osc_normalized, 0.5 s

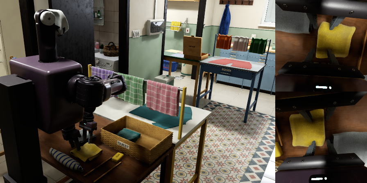R 337 119 46, -19 -9 -98, 2 99 -10, 37. L 249 120 42, 19 -10 -98, -2 -99 10, 44. Base. Camera -510 -892 839, 75 57 -34, 61 -79 3

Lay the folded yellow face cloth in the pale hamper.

[0.000, -0.003, -0.090, -0.005, 0.004, 0.008, 0.32, 0.004, -0.002, -0.111, -0.013, 0.007, 0.014, 0.21, 0.000, 0.000, 0.000]
